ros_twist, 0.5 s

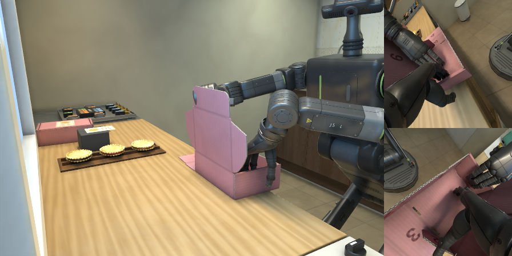R 558 -53 870, 9 -34 -94, -21 91 -35, 96, tips 15 -37 106, 21 129 107, 4 131 108, -12 131 104, -31 124 84. L 534 131 883, 0 12 -99, -1 99 12, 45, tips 16 -23 124, 21 -82 126, 5 -83 125, -12 -91 122, -27 -86 110. Base. Camera 1045 719 1223, -45 -86 -24, -88 47 -3

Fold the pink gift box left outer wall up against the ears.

right_twist: {linear: {x: 0.000, y: 0.000, z: 0.000}, angular: {x: 0.00, y: 0.00, z: 0.00}}
right_gripper: {position: 0.096}
right_thumb: {thumb_x: 0.000, thumb_y: 0.000, thumb_z: 0.000}
right_index: {index_x: 0.000, index_y: 0.000, index_z: 0.000}
right_middle: {middle_x: 0.000, middle_y: 0.000, middle_z: 0.000}
right_ring: {ring_x: 0.000, ring_y: 0.000, ring_z: 0.000}
right_little: {little_x: 0.000, little_y: 0.000, little_z: 0.000}
left_twist: {linear: {x: 0.003, y: -0.022, z: -0.009}, angular: {x: 0.00, y: 0.00, z: -0.06}}
left_gripper: {position: 0.025}
left_thumb: {thumb_x: 0.000, thumb_y: -0.015, thumb_z: -0.003}
left_index: {index_x: -0.001, index_y: 0.013, index_z: -0.002}
left_middle: {middle_x: 0.001, middle_y: 0.015, middle_z: -0.002}
left_ring: {ring_x: 0.001, ring_y: 0.004, ring_z: 0.000}
left_little: {little_x: 0.000, little_y: 0.000, little_z: 0.000}
cmd_vel: {linear: {x: 0.000, y: 0.000}, angular: {z: 0.000}}
